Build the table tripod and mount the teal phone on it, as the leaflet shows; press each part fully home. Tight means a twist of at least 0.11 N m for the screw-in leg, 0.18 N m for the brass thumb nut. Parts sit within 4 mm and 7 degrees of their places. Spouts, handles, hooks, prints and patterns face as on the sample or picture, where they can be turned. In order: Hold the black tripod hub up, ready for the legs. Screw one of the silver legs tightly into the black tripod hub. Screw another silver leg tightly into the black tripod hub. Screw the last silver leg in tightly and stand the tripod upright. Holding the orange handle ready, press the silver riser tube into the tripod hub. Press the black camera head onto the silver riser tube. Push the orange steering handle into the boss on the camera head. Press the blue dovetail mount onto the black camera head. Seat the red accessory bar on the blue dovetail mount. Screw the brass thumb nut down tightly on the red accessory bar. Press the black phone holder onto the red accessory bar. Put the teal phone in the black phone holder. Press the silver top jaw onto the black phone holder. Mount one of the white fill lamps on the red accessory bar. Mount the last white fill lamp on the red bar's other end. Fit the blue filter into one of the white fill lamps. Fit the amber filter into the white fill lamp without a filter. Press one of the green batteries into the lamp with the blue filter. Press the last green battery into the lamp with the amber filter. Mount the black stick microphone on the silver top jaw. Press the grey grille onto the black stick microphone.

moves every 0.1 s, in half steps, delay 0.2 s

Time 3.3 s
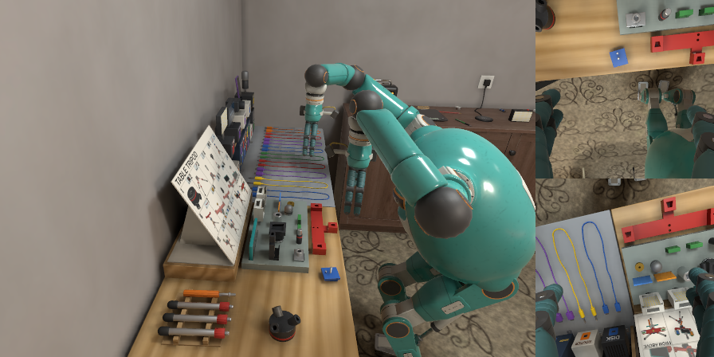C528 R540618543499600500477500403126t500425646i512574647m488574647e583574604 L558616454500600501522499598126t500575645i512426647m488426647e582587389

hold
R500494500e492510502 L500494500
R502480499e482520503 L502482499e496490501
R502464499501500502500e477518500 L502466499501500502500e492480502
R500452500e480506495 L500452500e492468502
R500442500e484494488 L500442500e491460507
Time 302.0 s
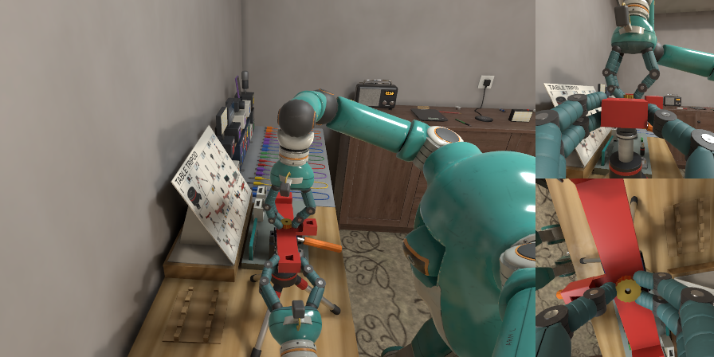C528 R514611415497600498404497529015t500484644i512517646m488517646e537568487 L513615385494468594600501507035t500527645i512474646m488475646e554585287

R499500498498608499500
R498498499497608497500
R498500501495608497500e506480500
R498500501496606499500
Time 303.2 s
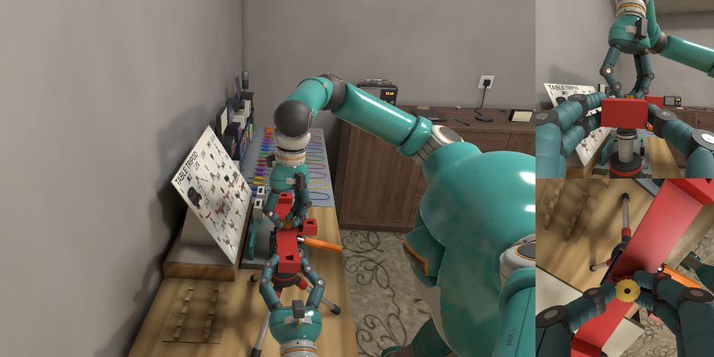C528 R513611415497600499588503547016t500483644i512516646m488517646e540558486 L513615385494468594600501507035t500527645i512474646m488475646e554585287

R501500502498606499500
R501500502498606499500
R501500504496606499500
R501500504498606499500
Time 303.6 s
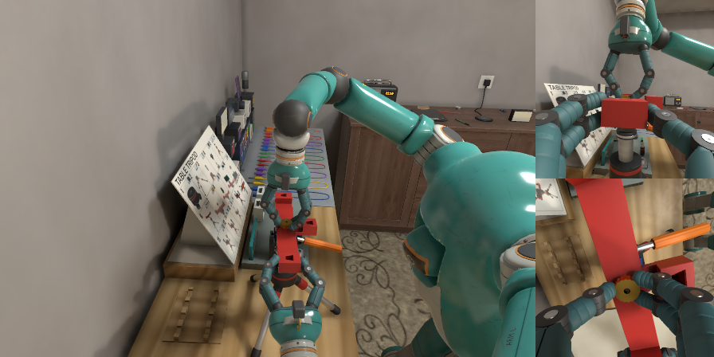C528 R513611415498600499596502472016t500483645i512516646m488517646e542554486 L513615385494468594600501507035t500527645i512474646m488475646e554585287

R502500501498604499500e515472496
R502500501498588499500t500526486i500480491m500478490
R502500501498568499500t500521490i500484494m500482493
R501500502499546498500t500507497i500494498m500494498
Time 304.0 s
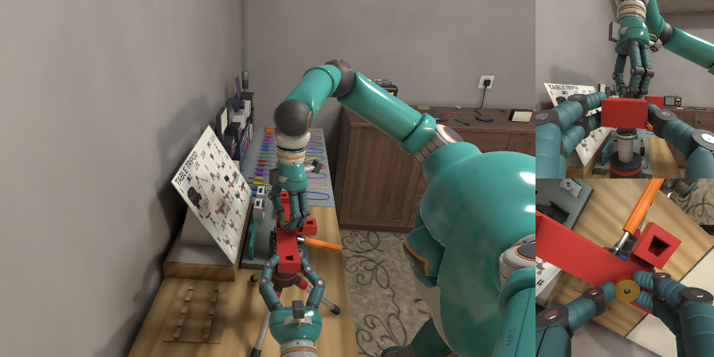C528 R513611416497600498550500413016t500483645i512516646m488517646e545549486 L513616385494468594600501507035t500527645i512474646m488475646e554585287

R501498502500528500500t500499500i500501500m500501500
R501500502500514500500t500498500i500502500m500502500
R500500500t500497500i500503500m500503500
R500496500500494500500t500497500
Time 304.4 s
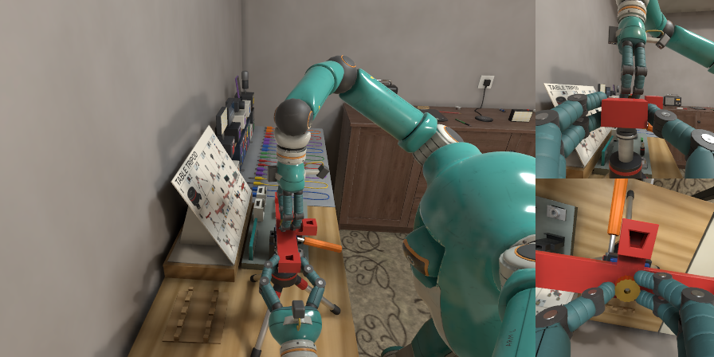C528 R513611416497600498521499402019t500482645i512518646m488519646e546547485 L513615385494468594600501507035t500527645i512474646m488475646e554585287

R501492498502482501500i500502500
R499490498502464501500
R499490496500444500500
R499494498500422500500t500499500
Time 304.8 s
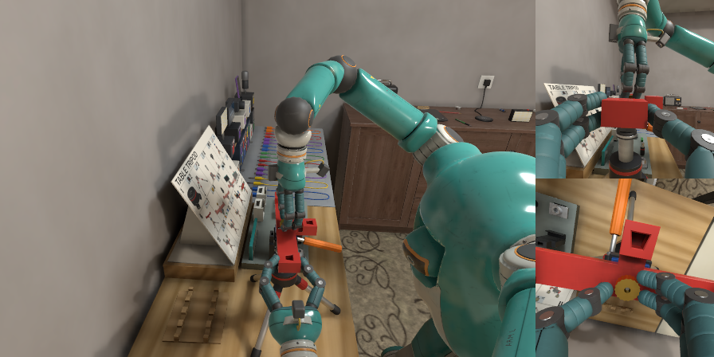C528 R513610416497600498526499403024t500479645i512520646m488521646e546546485 L513615385494468594600501507035t500527645i512474646m488475646e554585287

R500498500502404501500t500498500i500501500m500501500
R500500500503394503500
R499500498502394501500i500501500
R499500498502392501500m500501500e492516502
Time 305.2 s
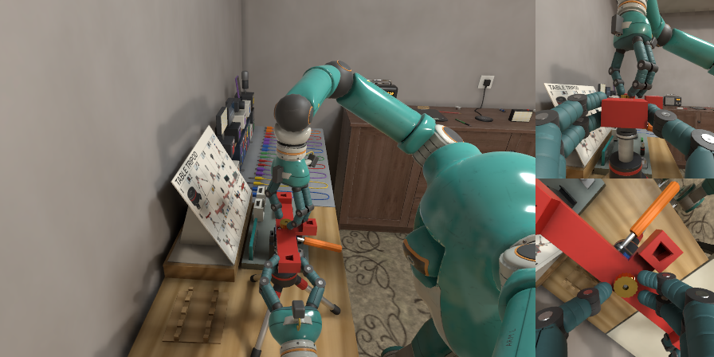C528 R513608416497600498579501438026t500478645i512521646m488521646e544550486 L513615385494468594600501507035t500527645i512474646m488475646e554585287

R499502498502394501500
R499500498503394503500
R499500498503392503500
R500500500502392501500
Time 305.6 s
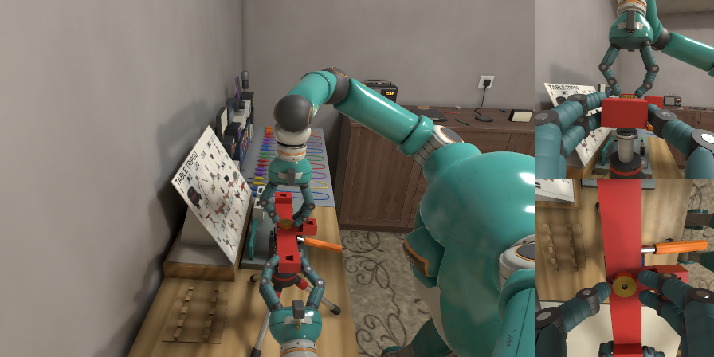C528 R513608415498600499599503512028t500477645i512522646m488522646e542554486 L513615385494468594600501507035t500527645i512474646m488475646e554585287

R502502499502392501500
R502500499502394501500
R501500498502392501500e496510499
R500500500503392503500
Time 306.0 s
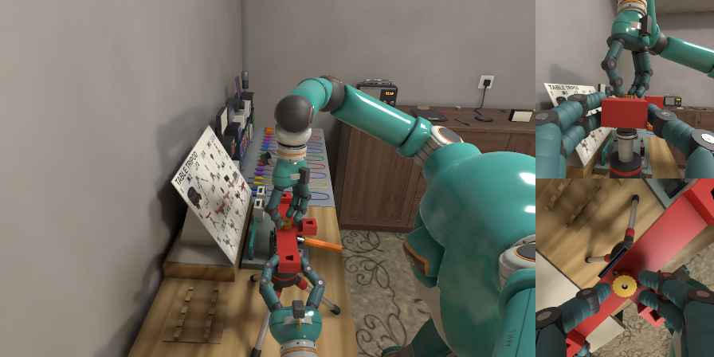C528 R513609415497600499561503579028t500477645i512522646m488522646e540559487 L513615385494468594600501507035t500527645i512474646m488475646e554585287

R500500500503392503500
R502502499502392501500
R500500500502394501500
R502500499502394501500
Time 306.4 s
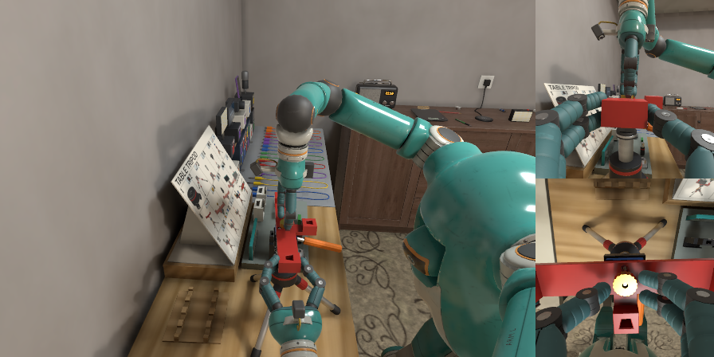C528 R513609415497600499486501599028t500477645i512522646m488522646e539562487 L513615385494468594600501507035t500527645i512474646m488475646e554585287

R502500499502392501500
R500500500502392501500
R501500502503394503500
R501504502503394503500e499508502
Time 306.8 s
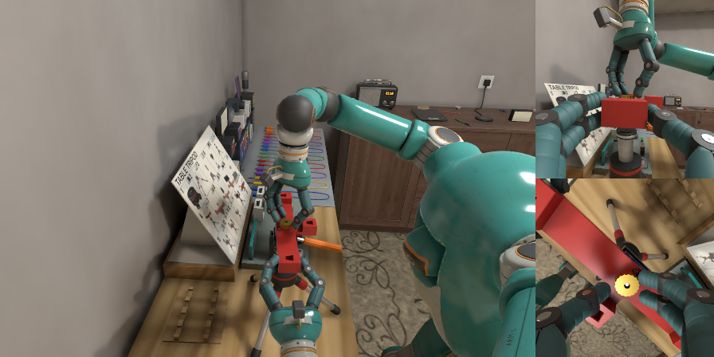C528 R514608415497600498420499560028t500477645i512522646m488522646e537566486 L513615385494468594600501507035t500527645i512474646m488475646e554585287

R502508501504396501500
R501510502502412501500
R501512502502432501500t500503500i500496500m500496500
R501506502502454499500t500503501
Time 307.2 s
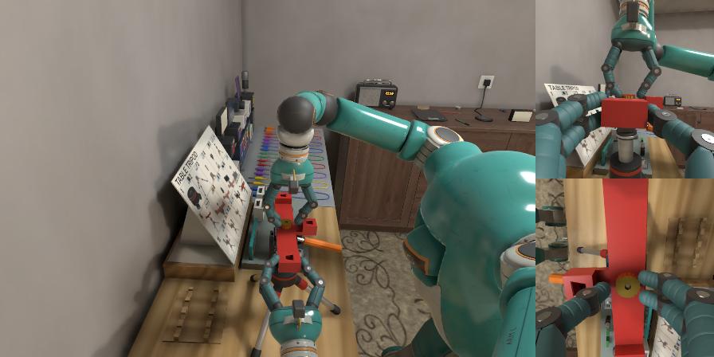C528 R514609415497600499401497488028t500477645i512522646m488522646e537569486 L513615385494468594600501507035t500527645i512474646m488475646e554585287

R502502499500474500500t500503501i500495500m500496500e502490501
R502502499500490500500t500504501i500501500m500501500
Rt500505500m500501500e504484501
Rt500505500
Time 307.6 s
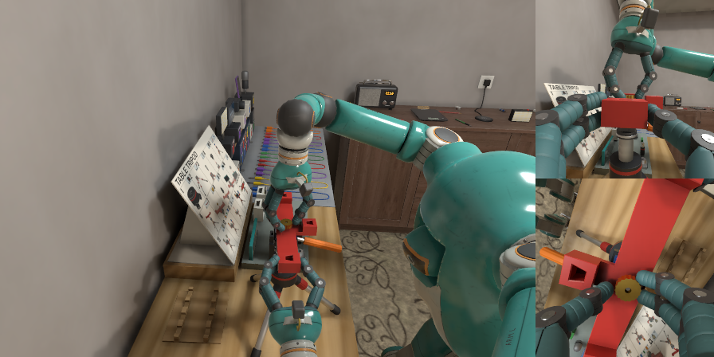C528 R514611416497600498409496460022t500480646i512520647m488520647e536570487 L513616385494468594600501507035t500527645i512474646m488475646e554585287

Rt500506500
Rt500506498i500494499m500495499
Rt500517492i500485495m500485495
R498500501500502500500t500527484i500476490m500476490
R500500500500508500500t500528484i500476490m500475490
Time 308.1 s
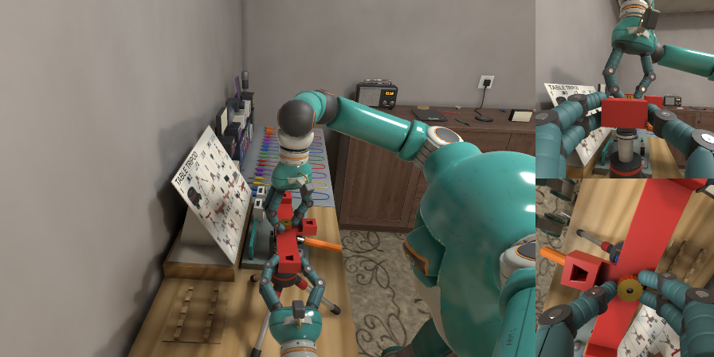C528 R514611416497600499409497459019t500485646i512521647m488521647e537568487 L513615385494468594600501507035t500527645i512474646m488475646e554585287

R499500498500518500500t500522487i500480492m500480492
R499498498498536501500t500522488m500481493
R501498498498554499500
R501498496498578499500
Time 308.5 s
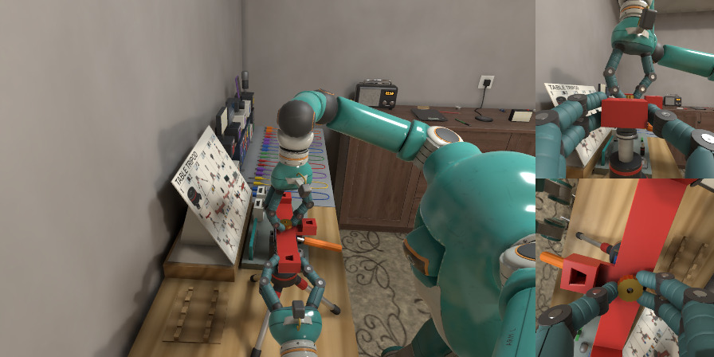C528 R514611416497600499405497469016t500486645i512519646m488519646e537568487 L513615385494468594600501507035t500527645i512474646m488475646e554585287

R499498496498596499500
R499498496498606499500e505480496
R499498496498606499500
R497498497498608499500
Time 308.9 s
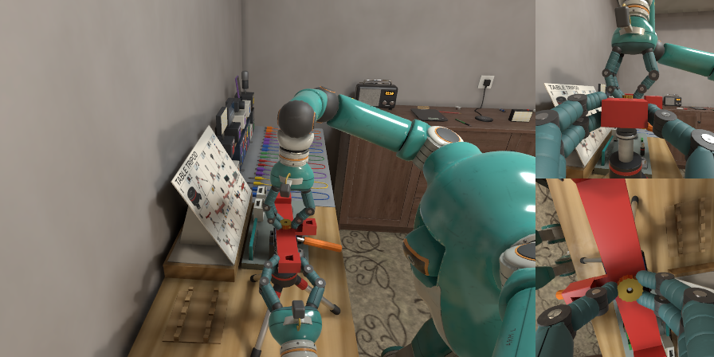C528 R514611415497600499404497528016t500486645i512519646m488519646e537567487 L513615385494468594600501507035t500527645i512474646m488475646e554585287

R497498497496608499500e506480498
R497498497496606499500
R495498497495606497500
R496498499497608497500
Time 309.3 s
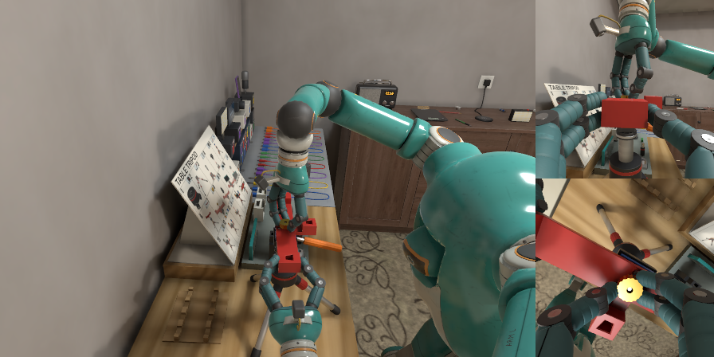C528 R514611414497600499444499583016t500486645i512520646m488519646e539563486 L513615385494468594600501507035t500527645i512474646m488475646e554585287

R496498499498608499500e510476497
R496498501498606499500
R496498501498606499500
R497498503498608499500
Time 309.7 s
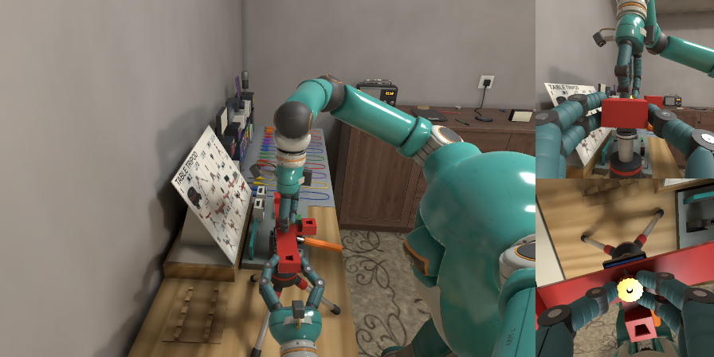C528 R513611414497600499529502596016t500486645i512519646m488519646e540559485 L513615385494468594600501507035t500527645i512474646m488475646e554585287

R497498503496608499500
R499498502496606499500e512474499
R499498504498608499500
R499498504498606499500
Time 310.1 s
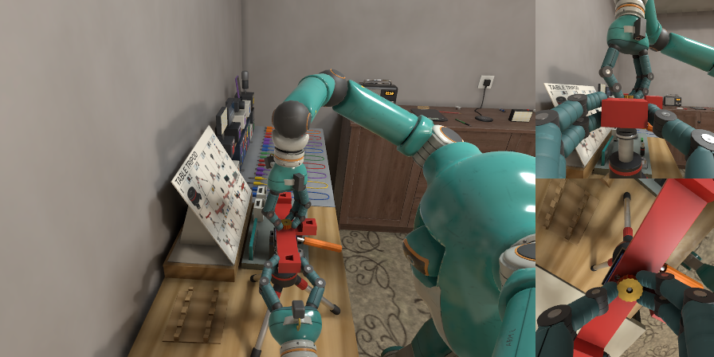C528 R512611414497600498588503547016t500486645i512519646m488519646e541555485 L513615385494468594600501507035t500527645i512474646m488475646e554585287

R499498504498606499500
R501498504498606499500
R503498503498608499500
R503498503498608499500e516474498
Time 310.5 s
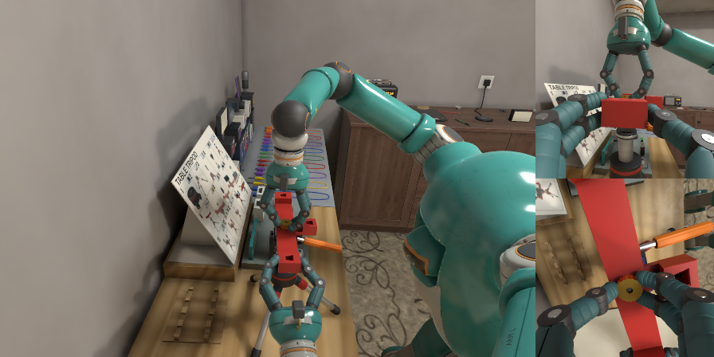C528 R512611415497600499596502471016t500486645i512519646m488519646e544550485 L513615385494468594600501507035t500527645i512474646m488475646e554585287

R503498503498604499500
R505498503498588499500
R504498501498568501500t500517492i500485495m500486495
R502498501500546500500t500506498i500495499m500495499
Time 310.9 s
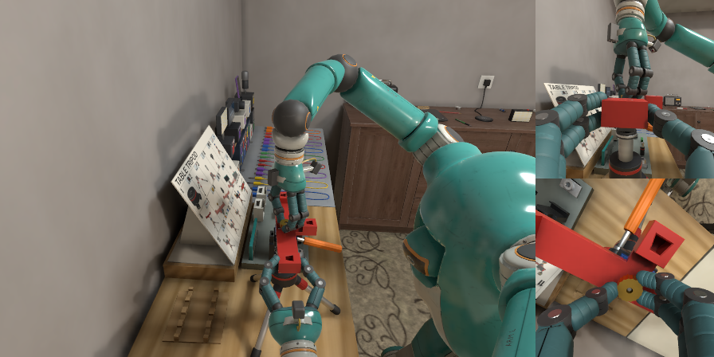C528 R512611416497600498548500413016t500486645i512519646m488519646e547546484 L513615385494468594600501507035t500527645i512474646m488475646e554585287

R502498499500528500500t500499500i500501500m500501500
R500498500500514500500t500498500i500502500m500502500
Rt500498500i500503500m500503500
R499496498500494500500t500498500i500503500
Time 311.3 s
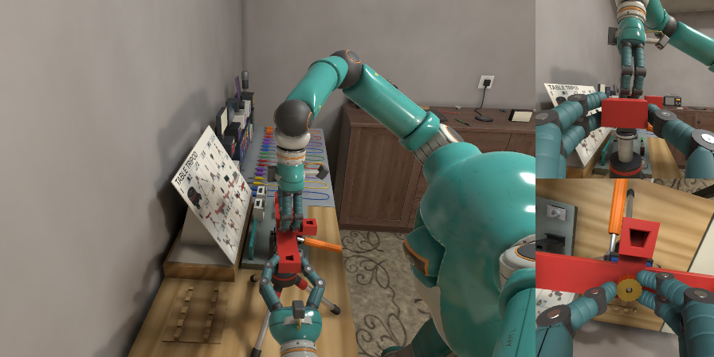C528 R513611416497600498520499402020t500484645i512520646m488520646e548543484 L513615385494468594600501507035t500527645i512474646m488475646e554585287

R501492496500482500500t500498500i500503500m500502500
R501490496502464499500t500499499i500501499m500500499
R501490498502444501500i500498500m500498500e496506499
R499494498502422501500m500498500e493512504
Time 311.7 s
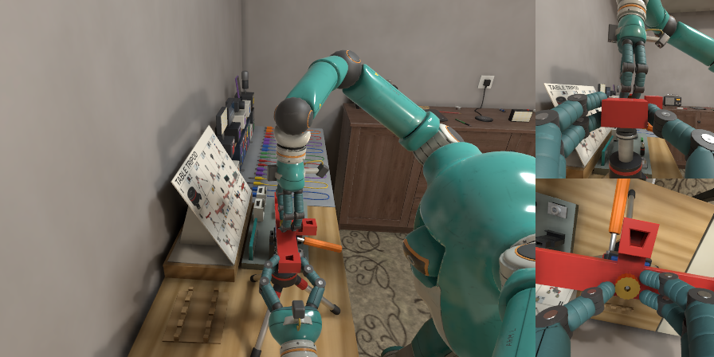C528 R513610416497600498528499404025t500481646i512524646m488523646e548543484 L513615385494468594600501507035t500527645i512474646m488475646e554585287

R500500500502404501500i500498500
R500502500502394501500t500496500m500500501
R499500498502392501500t500496501i500501500m500501500
R499500498502392501500e490518503
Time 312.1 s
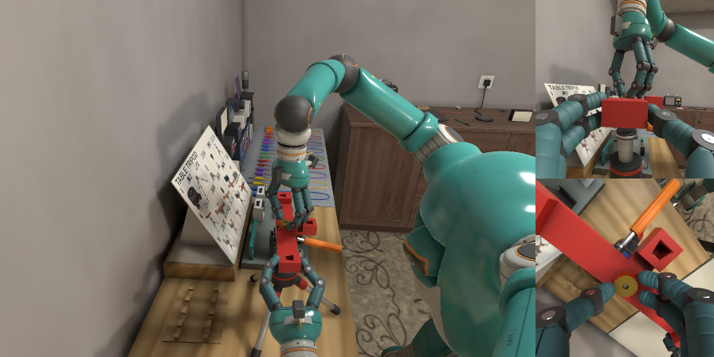C528 R513609415497600498578501437023t500481645i512522646m488521646e546546484 L513615385494468594600501507035t500527645i512474646m488475646e554585287

R499500498502392501500t500498501
R499500498503394503500
R499500498503394503500
R500500500502394501500
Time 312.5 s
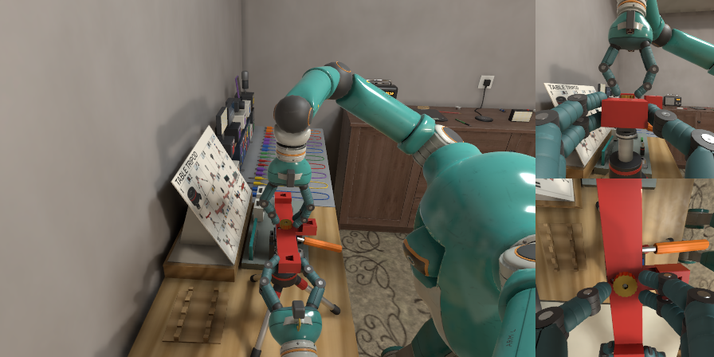C528 R513609415497600498599503512028t500477646i512522646m488522646e544551485 L513615385494468594600501507035t500527645i512474646m488475646e554585287

R500500500502392501500
R500500500502392501500e492516500
R502500499503392503500
R502500499503394503500
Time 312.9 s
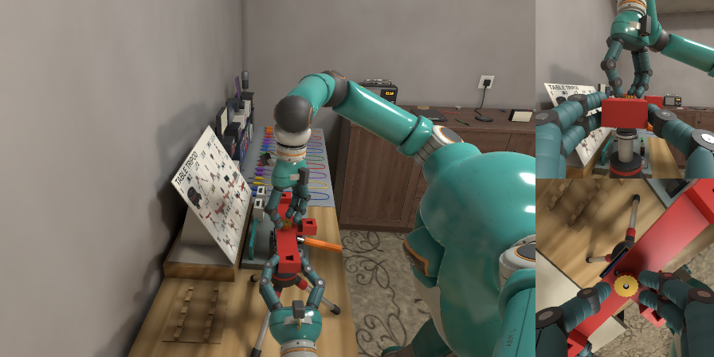C528 R513609415497600498561503579028t500477646i512522646m488522646e541556486 L513615385494468594600501507035t500527645i512474646m488475646e554585287

R500504500504392501500
R500500500502392501500
R500500500502392501500
R502500499502394501500e494510502
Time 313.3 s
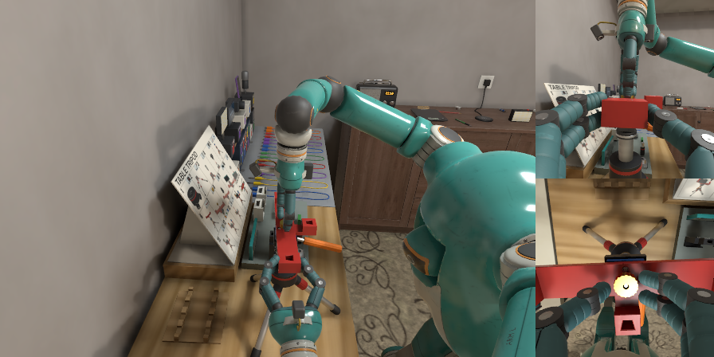C528 R513609415497600499487501599028t500477646i512522646m488522646e540560486 L513615385494468594600501507035t500527645i512474646m488475646e554585287

R502500499502394501500
R501498502503392503500
R501500502503392503500
R501506502502394501500
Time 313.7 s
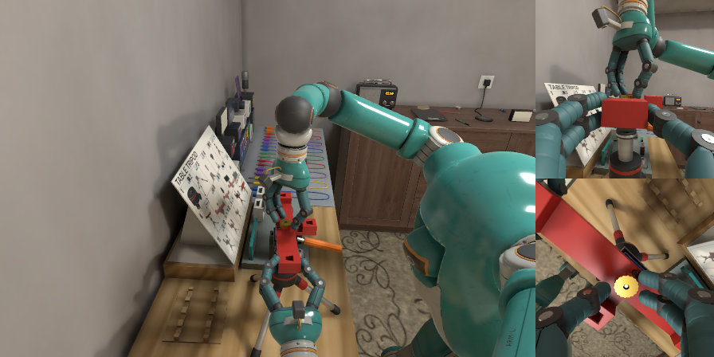C528 R513609415497600498421499561028t500477646i512522646m488522646e538563486 L513615385494468594600501507035t500527645i512474646m488475646e554585287

R502508499502396501500
R502510501502412501500
R501508502502432501500t500505500i500497501m500497501e499508504
R501506502502454501500i500496501m500496501
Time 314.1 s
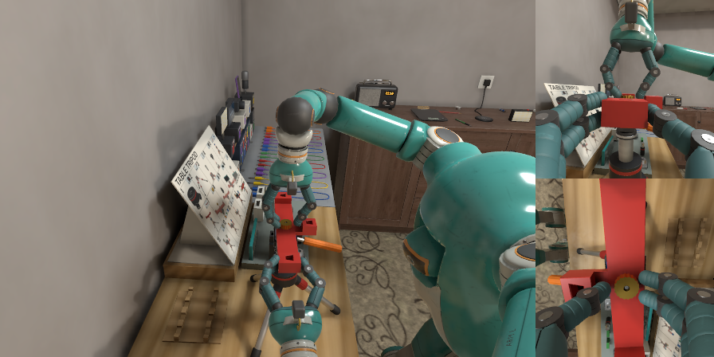C528 R514610415497600498401497489028t500477646i512522646m488522646e537568487 L513615385494468594600501507035t500527645i512474646m488475646e554585287

R500502500502472499500t500505500m500495500
R500502500t500506500i500494500m500494500
R500502500500500500500i500497500m500499500
Rt500513495i500489496m500489496
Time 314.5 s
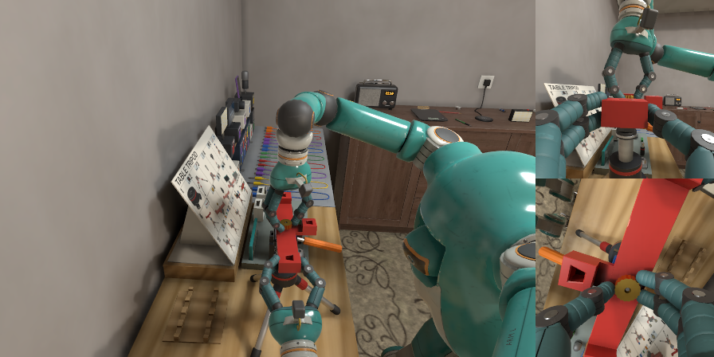C528 R514611415497600499409497459021t500482646i512520647m488519647e537569487 L513615385494468594600501507035t500527645i512474646m488475646e554585287

Rt500525487i500479491m500479491
Rt500534478i500471485m500471485
Rt500531481i500474487m500473487
Rt500526486i500477490m500477490
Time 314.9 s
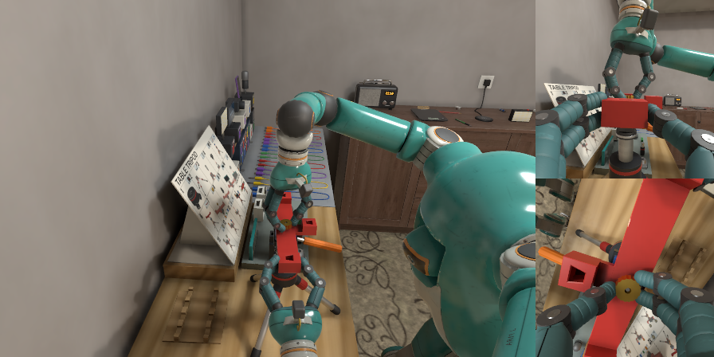C528 R514611415497600499408497460016t500484645i512518647m488518647e537569487 L513615385494468594600501507035t500527645i512474646m488475646e554585287

R500500500500508500500t500524488i500479492m500479492
R500500500498518501500
R499500498498536499500
R499500498498554499500
R501500498499578498500
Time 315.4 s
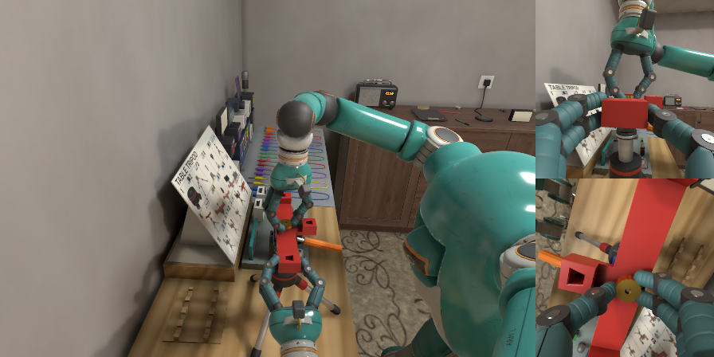C528 R514611415497600498406496466016t500485645i512518647m488518647e537569487 L513615385494468594600501507035t500527645i512474646m488475646e554585287

R501500498498596499500
R499500496498606499500e506480498
R499500496498608499500
R499500496498606499500
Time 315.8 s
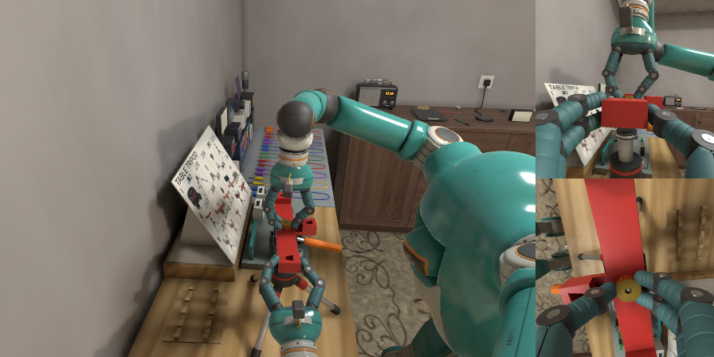C528 R514611415497600498402497519016t500485645i512518647m488518647e537567487 L513615385494468594600501507035t500527645i512474646m488475646e554585287

R499500496496606499500
R498500499496606499500
R498500499495608497500e506480498
R498500499497608497500
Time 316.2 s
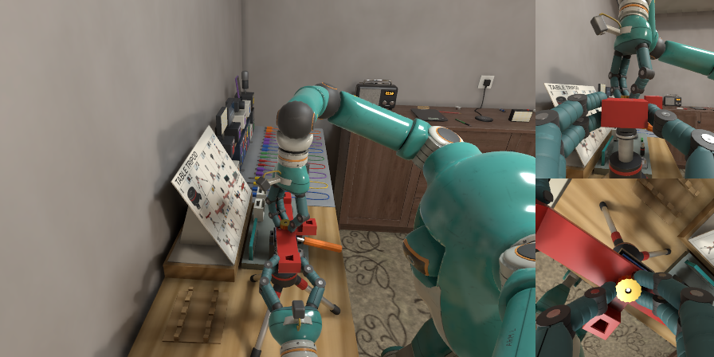C528 R513611414496600499444499583016t500485645i512518647m488518647e538564486 L513615385494468594600501507035t500527645i512474646m488475646e554585287

R498500499498606499500
R498500499496606499500
R498500501496608499500t500526486i500477490m500477490e510476497
R498500501498606499500t500529484i500475489m500474489
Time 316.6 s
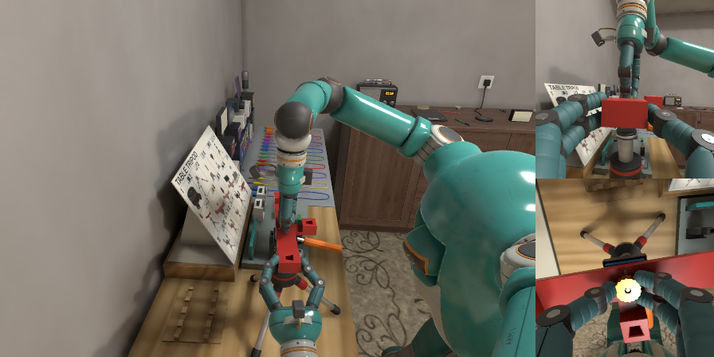C528 R513611414497600499519501598016t500485645i512518647m488518647e539560485 L513615385494468594600501507035t500527645i512474646m488475646e554585287

R498500501498606499500m500475489
R498498501496608499500t500526486i500478491m500477491
R499500502496608499500
R499500502496608499500t500529484i500475489m500475489
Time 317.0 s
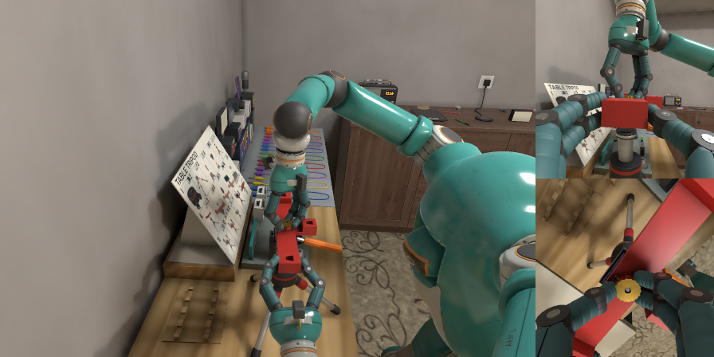C528 R512611414497600500583503556016t500485645i512517647m488517646e541555485 L513615385494468594600501507035t500527645i512474646m488475646e554585287

R499500502498606501500
R499500502498608501500t500524487i500479491m500479491e513474496
R501500502498608499500
R501500502498606499500t500526486i500478491m500477491
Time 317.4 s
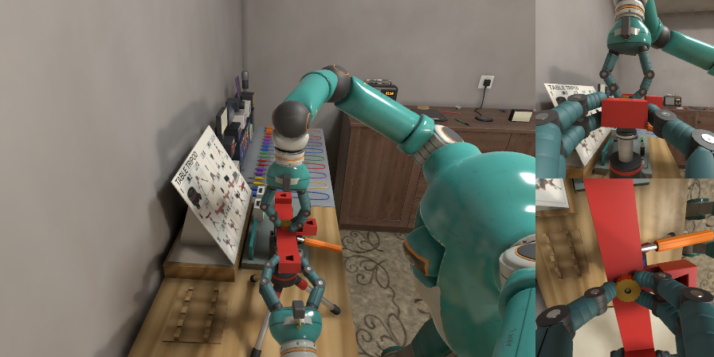C528 R512611415497600499598502480016t500484645i512517647m488517646e543552485 L513615385494468594600501507035t500527645i512474646m488475646e554585287

R501500502498604499500t500525487i500479491m500479491
R502500501498588501500i500480492e515474496
R502500501498570501500t500519491i500484494m500484494
R500500500500546500500t500507498i500495499m500494499
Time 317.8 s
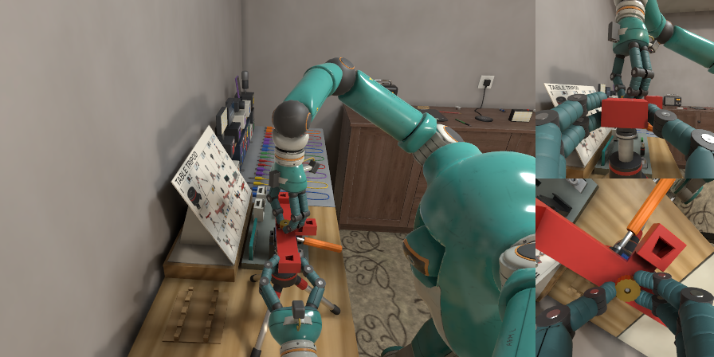C528 R512611416498600499556500417016t500484645i512517646m488517646e546547484 L513615385494468594600501507035t500527645i512474646m488475646e554585287

R500500500500528500500t500499500i500501500m500501500
R500500500500514500500t500498500i500502500m500502500
Rt500497500i500503500m500503500
R500496500500494500500t500497500i500504500m500504500
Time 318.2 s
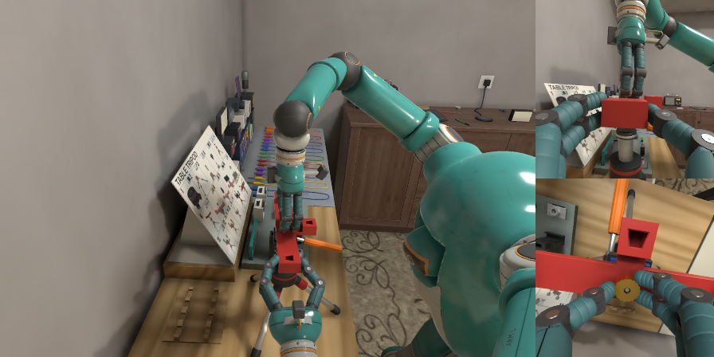C528 R513611416497600499522499402018t500482646i512518647m488518647e548544483 L513615385494468594600501507035t500527645i512474646m488475646e554585287

R500492500500482500500t500495500i500505500m500504500
R499490498500464500500i500503500m500502500
R501490498502444501500t500498500i500501500
R501494498502422501500
